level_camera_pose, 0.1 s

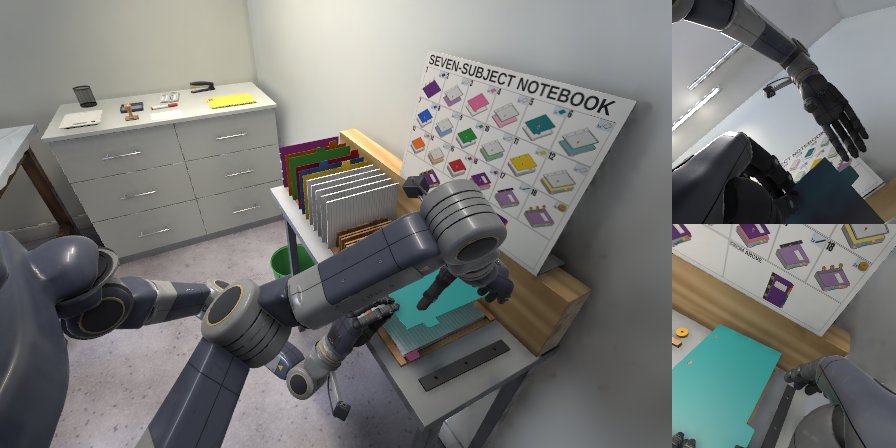R 185 414 367, -18 97 14, 89 10 43, 96, tips 15 -12 123, 21 106 124, 4 106 125, -13 107 122, -28 104 102. L 102 513 420, 88 -24 40, 19 97 16, 0, tips 16 -42 123, 22 -53 126, 5 -51 124, -12 -49 121, -27 -48 108. Base. Camera 594, 0 60 80, 100 1 0
R546603342482597514589510543096t500500500i500500500m500500500r500500500l500500500 L525628355588476540519597516000t500500500i500500500m500500500r500500500l500500500 B500500500

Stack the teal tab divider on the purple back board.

L525632355588475541520597517000t503465479i497524487m500509496r500503499
